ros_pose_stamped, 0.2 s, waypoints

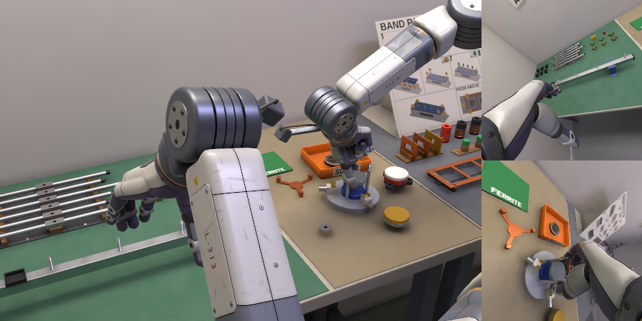R 509 -89 62, -30 -20 -93, 55 -83 0, 30, tips 15 15 125, 15 76 125, 6 45 66, -10 42 59, -21 40 54. L 438 446 241, 0 0 -100, -100 0 0, 96, tips 15 12 123, 21 -106 124, 4 -106 125, -13 -107 122, -28 -104 102. Base. Camera -7 771 665, 61 -62 -50, -72 -70 -1
right_pose: {position: {x: 0.5092, y: -0.0891, z: 0.0622}, orientation: {x: 0.941, y: 0.284, z: -0.177, w: 0.054}}
right_gripper: {position: 0.0304}
right_thumb: {thumb_x: 0.0153, thumb_y: 0.0148, thumb_z: 0.1245}
right_index: {index_x: 0.0152, index_y: 0.0757, index_z: 0.1250}
right_middle: {middle_x: 0.0062, middle_y: 0.0445, middle_z: 0.0663}
right_ring: {ring_x: -0.0097, ring_y: 0.0416, ring_z: 0.0588}
right_little: {little_x: -0.0215, little_y: 0.0403, little_z: 0.0537}
left_pose: {position: {x: 0.4382, y: 0.4456, z: 0.2414}, orientation: {x: 0.707, y: -0.707, z: 0.000, w: 0.000}}
left_gripper: {position: 0.0960}
left_thumb: {thumb_x: 0.0150, thumb_y: 0.0120, thumb_z: 0.1231}
left_index: {index_x: 0.0211, index_y: -0.1057, index_z: 0.1242}
left_middle: {middle_x: 0.0040, middle_y: -0.1062, middle_z: 0.1253}
left_ring: {ring_x: -0.0125, ring_y: -0.1069, ring_z: 0.1215}
left_little: {little_x: -0.0281, little_y: -0.1044, little_z: 0.1022}
base: {forward: 0.0000, left: 0.0000, turn_left: 0.000}

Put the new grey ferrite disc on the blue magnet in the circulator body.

right_pose: {position: {x: 0.5093, y: -0.0890, z: 0.0468}, orientation: {x: 0.941, y: 0.284, z: -0.176, w: 0.054}}
right_gripper: {position: 0.0154}
right_thumb: {thumb_x: 0.0152, thumb_y: 0.0211, thumb_z: 0.1234}
right_index: {index_x: 0.0157, index_y: 0.0700, index_z: 0.1242}
right_middle: {middle_x: 0.0063, middle_y: 0.0446, middle_z: 0.0663}
right_ring: {ring_x: -0.0097, ring_y: 0.0417, ring_z: 0.0585}
right_little: {little_x: -0.0212, little_y: 0.0403, little_z: 0.0538}
base: {forward: -0.0001, left: -0.0001, turn_left: 0.000}
